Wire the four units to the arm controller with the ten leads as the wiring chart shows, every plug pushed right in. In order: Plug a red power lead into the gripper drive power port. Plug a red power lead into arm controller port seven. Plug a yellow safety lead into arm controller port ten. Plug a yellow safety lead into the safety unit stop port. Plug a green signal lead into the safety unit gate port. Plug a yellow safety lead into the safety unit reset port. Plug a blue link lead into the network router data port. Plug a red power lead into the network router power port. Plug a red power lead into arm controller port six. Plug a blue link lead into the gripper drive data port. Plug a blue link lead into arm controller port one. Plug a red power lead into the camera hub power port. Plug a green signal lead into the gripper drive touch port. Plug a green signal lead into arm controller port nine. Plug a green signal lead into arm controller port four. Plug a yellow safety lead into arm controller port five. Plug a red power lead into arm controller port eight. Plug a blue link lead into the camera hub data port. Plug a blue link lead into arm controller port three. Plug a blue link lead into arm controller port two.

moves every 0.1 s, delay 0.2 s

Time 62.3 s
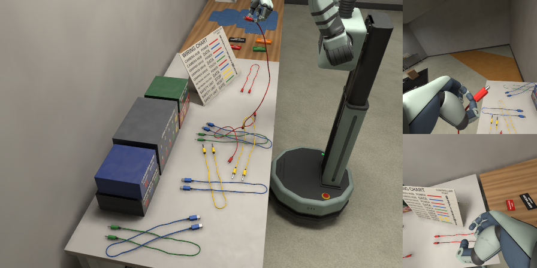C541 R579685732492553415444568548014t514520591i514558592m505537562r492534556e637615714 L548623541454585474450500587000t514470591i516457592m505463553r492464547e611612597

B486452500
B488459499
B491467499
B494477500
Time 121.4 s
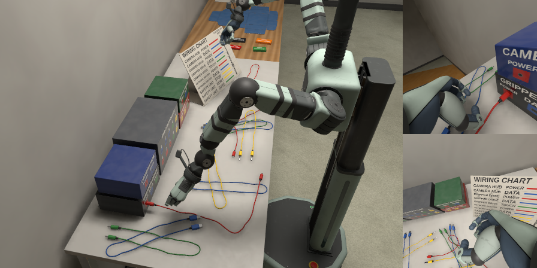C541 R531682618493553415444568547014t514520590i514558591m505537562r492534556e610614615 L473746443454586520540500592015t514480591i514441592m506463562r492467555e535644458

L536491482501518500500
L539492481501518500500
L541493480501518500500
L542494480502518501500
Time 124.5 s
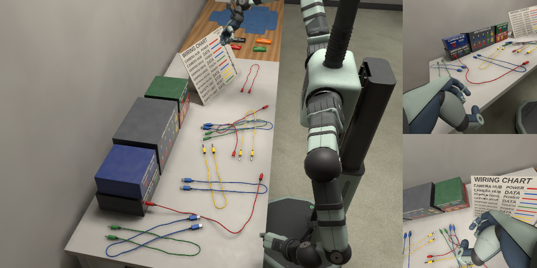C541 R531682617493553416444568547014t514520590i514558591m505537562r492534556e610614615 L559748402520582554594500466015t514480591i514441592m506463562r492467555e579660399

B500497500
B501490500
B502479500
B502467500
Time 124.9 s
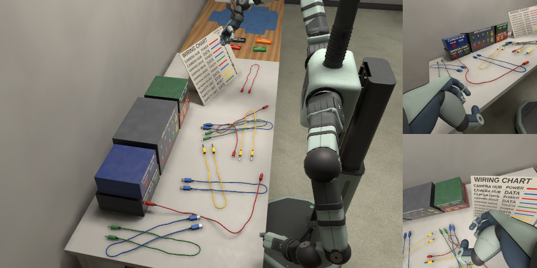C541 R531682618493553416444568548014t514520590i514558591m505537562r492534556e610614615 L559748403520582554594500466015t514480591i514441592m506463562r492467555e579660400

B502458501
B503449501
B504443500
B504439500
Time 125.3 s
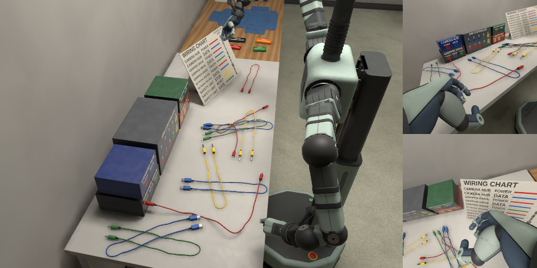C541 R533682634493553415444568547014t514520590i514558591m505537562r492534556e612615629 L562748419519582554594500467015t514480591i514441592m506463562r492467555e581659413

B504436501
B504437501
B504438500
B503442500
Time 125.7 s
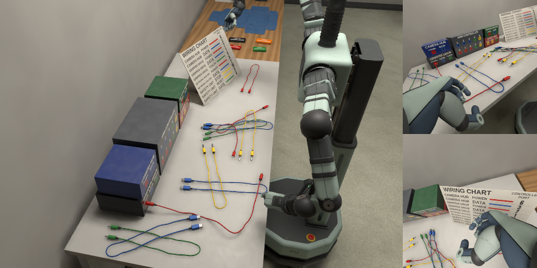C541 R537682661494553415444568547014t514520590i514558591m505537562r492534556e615615655 L566748446519582554594500467015t514480591i514441592m506463562r492467555e585660439

B503447500
B503455500
B503464501
B502474501
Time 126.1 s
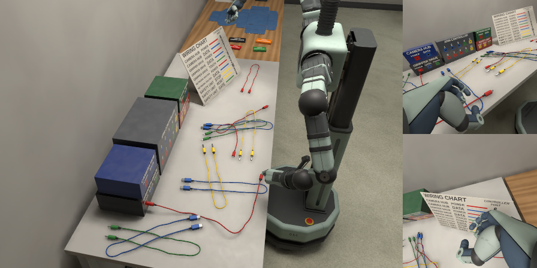C541 R541682686493553415444568547014t514520590i514558591m505537562r492534556e619614681 L570747471519582554594500467015t514480591i514441592m506463562r492467555e589660465

B501485500
hold
hold
hold
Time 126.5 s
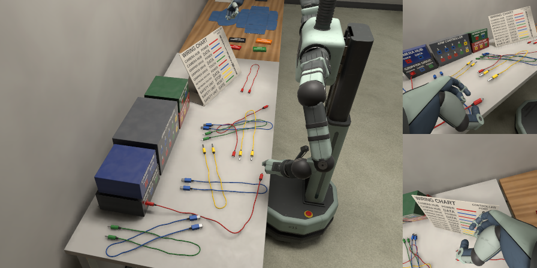C541 R542683696494553415444569547014t514520590i514558591m505537562r492534556e621614693 L571747481519582554594500467015t514480591i514441592m506463562r492467555e591660477

hold
hold
hold
hold
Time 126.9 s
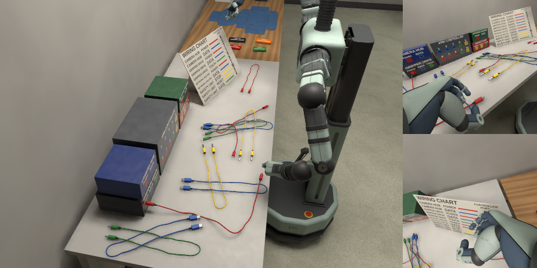C541 R541682694494553416444568547014t514520590i514558591m505537562r492534556e621614693 L571748480519582554594500467015t514480591i514441592m506463562r492467555e591660477

hold
hold
L500503500
L500506500
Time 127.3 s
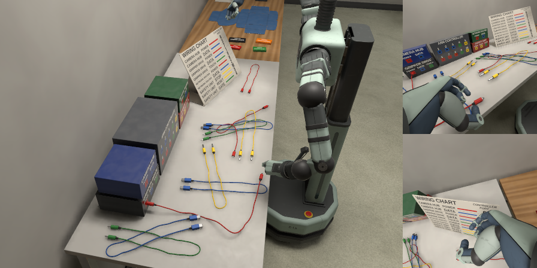C541 R542682695494553415444568547014t514520590i514558591m505537562r492534556e621614693 L571748480519582554594500467015t514480591i514441592m506463562r492467555e591660477

L500509500
L500511500
L500510500
L500507500
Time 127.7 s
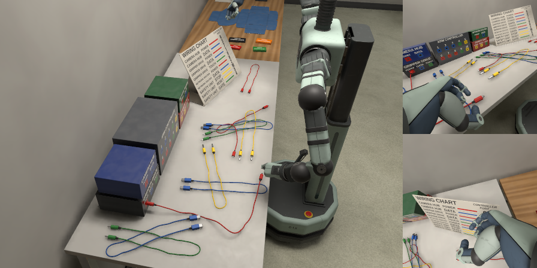C541 R542682695494553415444568547014t514520590i514558591m505537562r492534556e621614693 L571752480519582554594500467015t514480591i514441592m506463562r492467555e592663476

L501503500
hold
hold
L496504504499500501500t500499499i500502499
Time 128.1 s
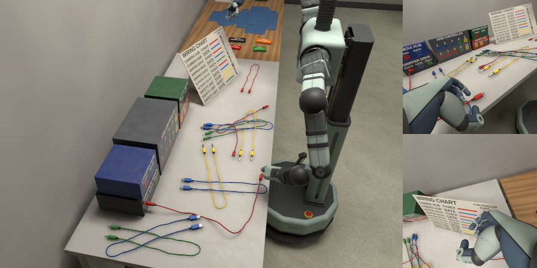C541 R542682695494553415444568547014t514520590i514558591m505537562r492534556e621614693 L570754480519582554594500467015t514480591i514441592m506463562r492467555e593665476

L489511507497500501500t501496499i501505498m500500499r500499499
L484517510495500502500t500499500i500502499m499500500r500499500
R501500501 L481520513495500502500t501496499i501504499m500500499r500500499
L485522510496499501500t500500501i500498501m500500501r500500501
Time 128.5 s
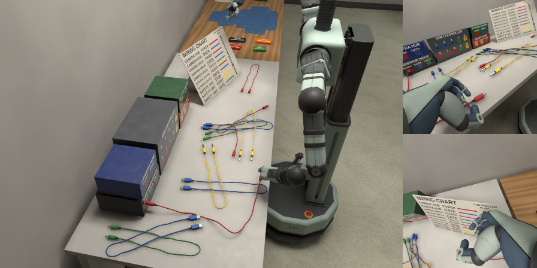C541 R542682695494553415444568547014t514520590i514558591m505537562r492534556e621614693 L567758482518584552594500467011t514478590i515445591m506463562r492466555e592665476

L491522506497499501500
L496519503
L500514501t500501500
L501509500
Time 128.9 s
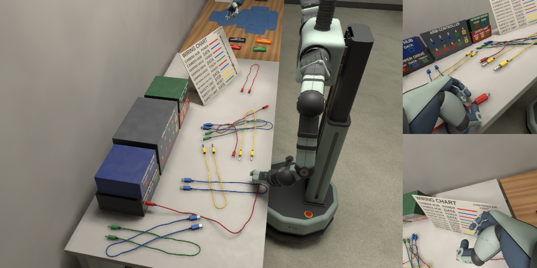C541 R541682695494553415444568547014t514520590i514558591m505537562r492534556e621614693 L561767485516586548595500468011t514477591i515443592m505463563r492466556e591668476

L501505500
L501502501
hold
hold
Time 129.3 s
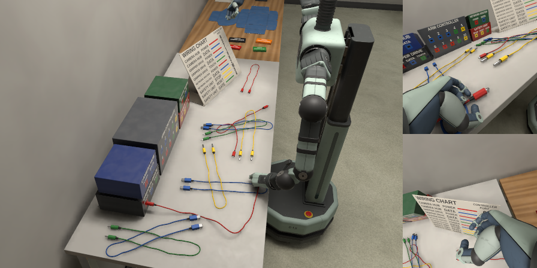C541 R542682695494553415444568547014t514520590i514558591m505537562r492534556e621614693 L560771485516586548595500468012t514478591i515443592m505463563r492466556e593672475

hold
L501501501i499500500
hold
L501501500r500501500
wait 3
L501500500
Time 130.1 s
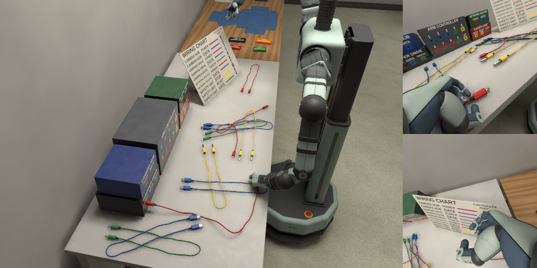C541 R542682695494553415444568547014t514520590i514558591m505537562r492534556e621614693 L560772485516587547595500468012t515478590i514443591m505463563r492467556e593672475

L501498500t500498500i500501501
Lt500495500i500504501r500499500
Li501505500
Li501506500
Li501505500
Lt500499500i500505500
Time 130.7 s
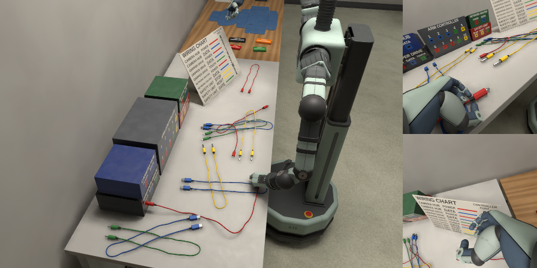C541 R541682695494553415444568547014t514520590i514558591m505537562r492534556e621614693 L560771485516587547595500468007t515474591i515446592m505463563r492466555e593671475

Lt500498500i500505500
Lt500498500i501505500
Lt500496500i501505499
Lt500496500i500501499
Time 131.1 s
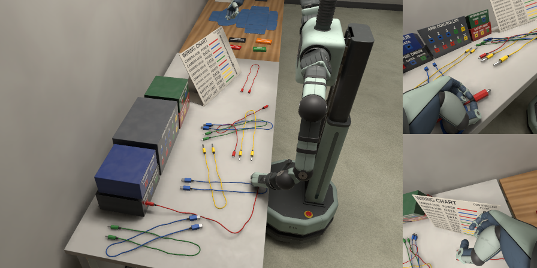C541 R542682695494553415444568547014t514520590i514558591m505537562r492534556e621614693 L560771485516587547595500468002t515472591i515452592m505463563r492466555e593671475

Lt500499499i500503499
Lt501495497i501507496m500500498r500500498
Lt501492495i502510494m500500497
Lt501490495i502510494r500500497
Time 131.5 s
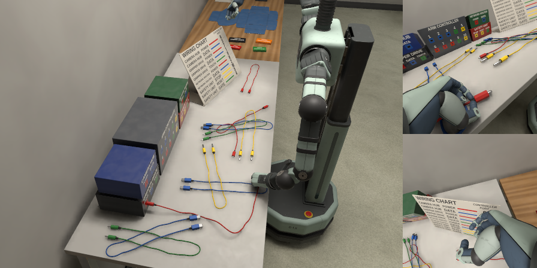C541 R542682695494553415444568547014t514520590i514558591m505537562r492534556e621614693 L560771485516587547595500468000t514470591i516454592m505463563r492466555e593671475

Lm500500497
L501496501r500500498
L501492501t501490495i502510494m500500497r500500498
L501486500r500500498
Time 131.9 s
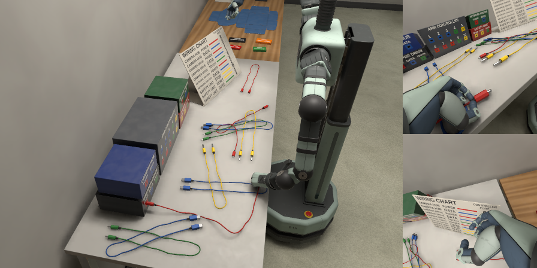C541 R542682695494553415444568547014t514520590i514558591m505537562r492534556e621614693 L560771485516587547595500468000t515470591i516456592m505463560r492466552e593672475

L501481500
L501480500t501489495m500500497r500500498
L501484500
L501491501
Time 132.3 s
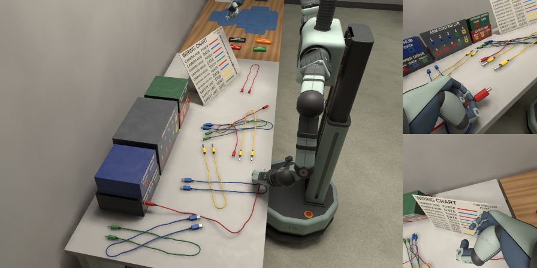C541 R542682695494553415444568547014t514520590i514558591m505537562r492534556e621614693 L560766485516587547595500468000t514470591i516457592m506463557r492466550e590667476

Lm500499498r500499498
hold
hold
L500493501
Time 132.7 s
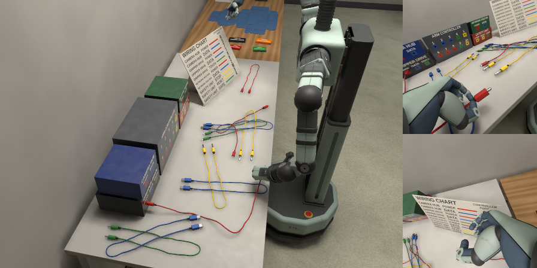C541 R542682695494553415444568547014t514520590i514558591m505537562r492534556e621614693 L560762485516587547595500468000t514470591i516457592m506463553r492465548e589663477

L499485501500498500500
L496473502500494500500
L493462503500491500500e493467511
L490456505501488500500
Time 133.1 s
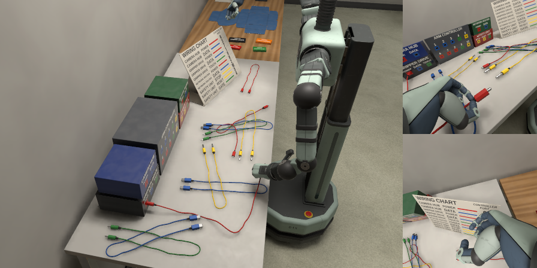C541 R542682695494553416444568547014t514520590i514558591m505537562r492534556e621614693 L559755485514586548596500472000t514470591i516457592m506462553r492465547e586658479

L486453506501485500500
L482454507501484500500
L478456509501483501500
L474460510502482501500e489467529
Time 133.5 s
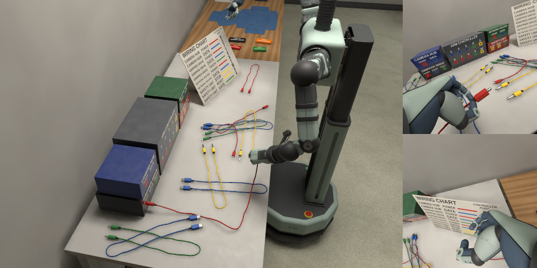C541 R542682695494553415444568547014t514520590i514558591m505537562r492534556e621614693 L554738487505586551599500490000t514470591i516457592m506462553r492465547e584645485

L472465511502482500500e486472531
L469472512501483500500
L467476513501482501500
L465481513501482501500
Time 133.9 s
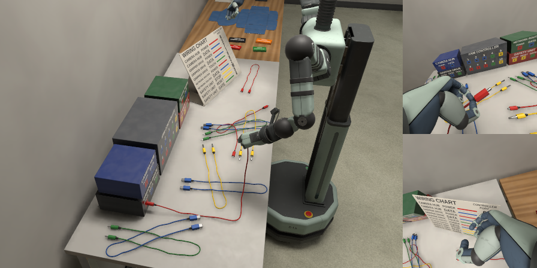C541 R541682695494553415444568547014t514520590i514558591m505537562r492534556e621614693 L539719493489585552598500521000t514470591i516457592m506462553r492465547e579626501

L465487513501482501500
L464492513501482501500
L463497514501482501500
L463503514500482501500
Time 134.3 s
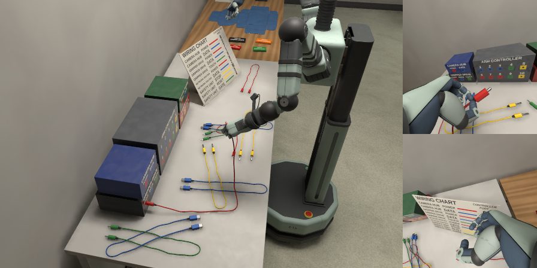C541 R542682695494553415444568547014t514520590i514558591m505537562r492534556e621614693 L524714498476583550590500544000t514470591i516457592m506462553r492465547e576621510

L464508513500482501500
L464513513501482502500e477508532
L466518513501482502500e475513532
L469523511500482501500e472519535
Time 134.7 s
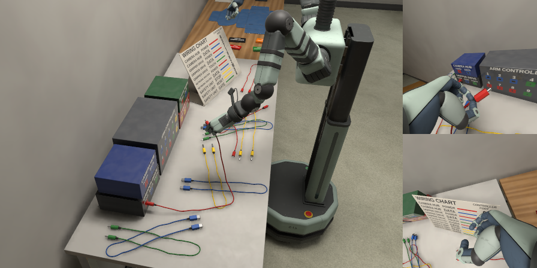C541 R542682695494553415444568547014t514520590i514558591m505537562r492534556e621614693 L507716504462583542574500567000t514470591i516457592m506462553r492465547e567620525

L470528511500481501500
L473533510501481502500
L475538509500482502500
L480542507500483501500
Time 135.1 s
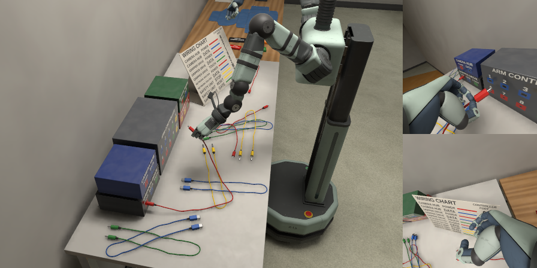C541 R542682695494553415444568547014t514520590i514558591m505537562r492534556e621614693 L492728509451581531553500585000t514470591i516457592m506462553r492465547e556628539

L484544505500483501500
L487542504500484502500
L488538503500488502500
L490530502500493501500
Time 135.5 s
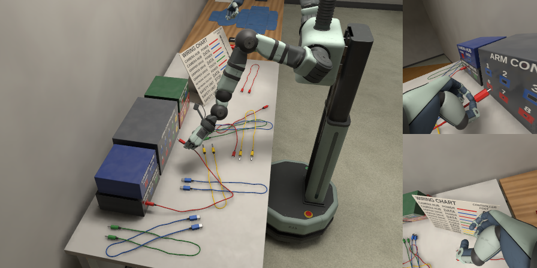C541 R542682695494553415444568547014t514520590i514558591m505537562r492534556e621614693 L482747512443580518530500595000t514470591i516457592m506462553r492465547e545646548

L491522501500496500500
L494513501
L497507500
L499503500
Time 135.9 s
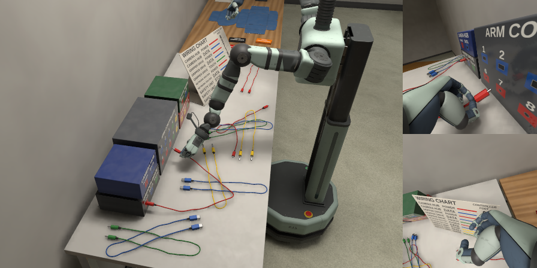C541 R542682695494553415444568547014t514520590i514558591m505537562r492534556e621614693 L477759513441580512520500598000t514470591i516457592m506462553r492465547e541661550

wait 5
L501499499
hold
hold
hold
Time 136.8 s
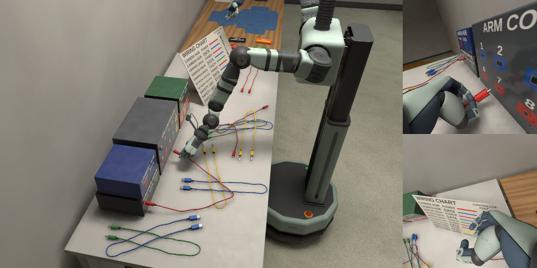C541 R542682695494553415444568547014t514520590i514558591m505537562r492534556e621614693 L477760513441580512520500598000t514470591i516457592m506462553r492465547e541664550

L499501499500499498500
L498503499499498496500
L497504499499498495500
L496505499498497493500
L497504499498497494500
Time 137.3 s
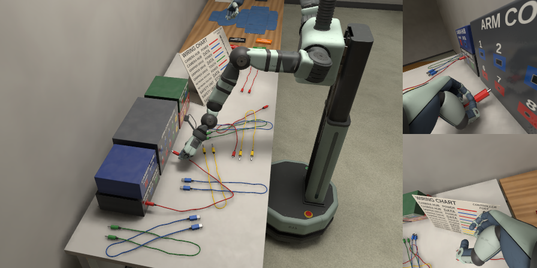C541 R542682695494553415444568547014t514520590i514558591m505537562r492534556e621614693 L476762513445583510518500598000t514470591i516457592m506462553r492465547e540665550

L498503500499498496500
L500501500500499497500
L501500500500500499500
hold
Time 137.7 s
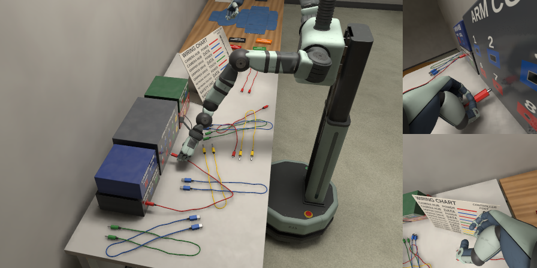C541 R542682695494553415444568547014t514520590i514558591m505537562r492534556e621614693 L474763512451587507515501599000t514470591i516457592m506462553r492465547e540667551

hold
L498499500
L496499501
L495499501
L495498501
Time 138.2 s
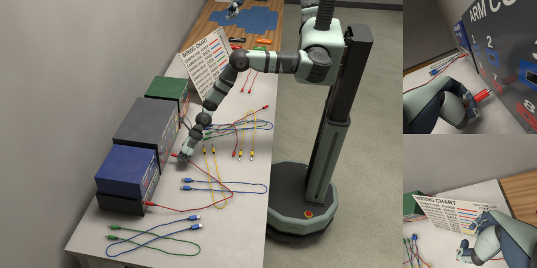C541 R542682695494553415444568547014t514520590i514558591m505537562r492534556e621614693 L474763513451587507515501599000t514470591i516457592m506462553r492465547e540668551

L496498501
L497499500
L498499500
hold
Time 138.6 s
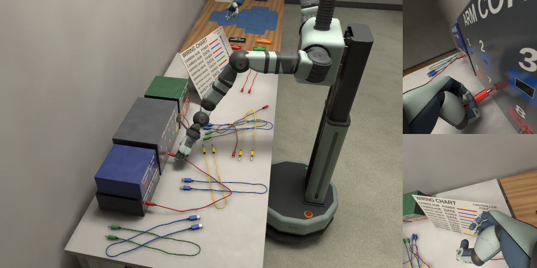C541 R542682695494553415444568547014t514520590i514558591m505537562r492534556e621614693 L472763513451587507515501599000t513470591i516457592m506462553r492465547e540669551

hold
L500496501500500501500e500501505
L500493502501500502500
L500492503501500503500
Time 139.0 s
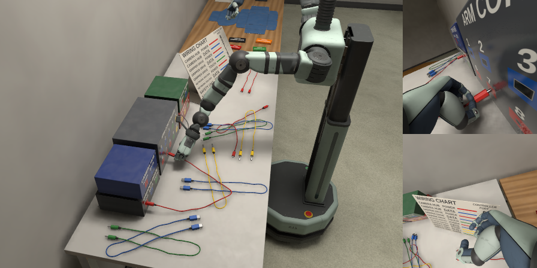C541 R542682695494553415444568547014t514520590i514558591m505537562r492534556e621614693 L471763513452587507515501599000t513470591i516457592m506462553r492465547e540669551

L500492503500500503500
L499494502
hold
hold
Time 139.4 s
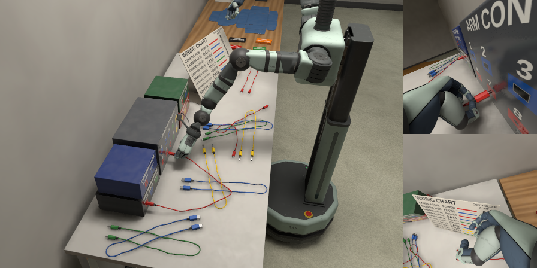C541 R542682695494553415444568547014t514520590i514558591m505537562r492534556e621614693 L472761514449586507515501599000t513470591i516457592m506462553r492465547e540667552

L497497502t503487492i503513491r500499500
L496497503t504480487i504518485m500500501
L494497504t505478484i505520482
L491497504m499500500
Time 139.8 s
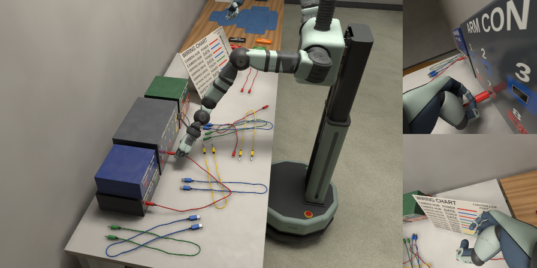C541 R542682695494553415444568547014t514520590i514558591m505537562r492534556e621614693 L472760514449586507515501599000t513470591i516456592m506462553r492465547e541667553

L490497505m500500499
L490496505
L491497506
hold
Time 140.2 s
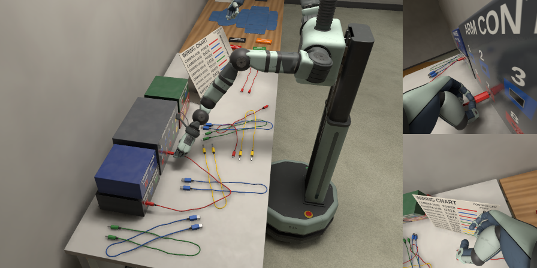C541 R542682695494553415444568547014t514520590i514558591m505537562r492534556e621614693 L471760514449586506514501599000t512469591i516456592m505462553r492464547e541668552

hold
hold
L498498501
L502499499
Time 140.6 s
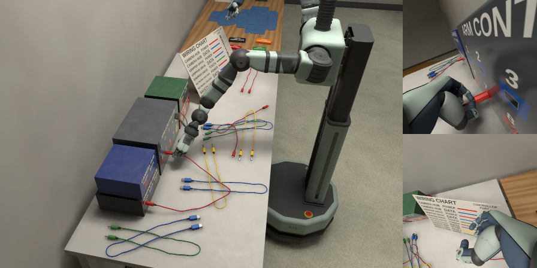C541 R542682695494553415444568547014t514520590i514558591m505537562r492534556e621615693 L470760514449586506514501599000t512469591i516456592m506462552r492464547e540668553

L502500499t505484491i504514489m500500502r500501502
Lt503498497i500499497m500501506r500502505
Lt502508500i498487499m500500506r500502507
Lt502511500i498485500m500501507
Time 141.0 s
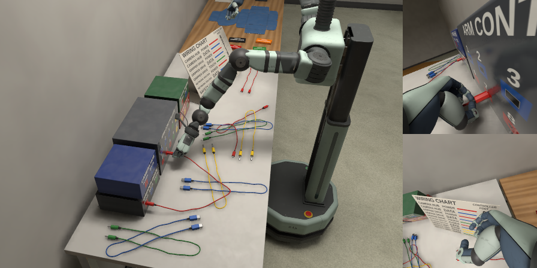C541 R541683696494553415444568547014t514520590i514558591m505537562r492534556e621614693 L470761514449586507515501599000t512469591i516456592m506462553r492464548e540668552

Lt501511501r500500504
Lt500505500i499495500m500500503
Lt500501500i500499500r500500501
L502498499
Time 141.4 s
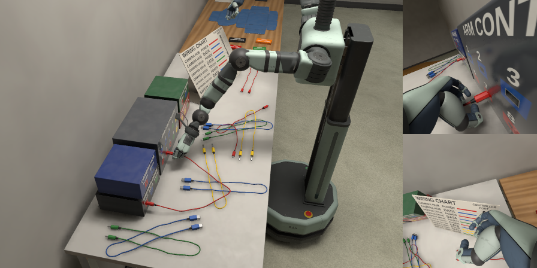C541 R542682696494553415444568547014t514520590i514558591m505537562r492534556e621614693 L470760514448585507515501599013t514479591i514442592m506464561r492466555e540667552

L505495499
L509490498
L514483497
L518478496500501500500
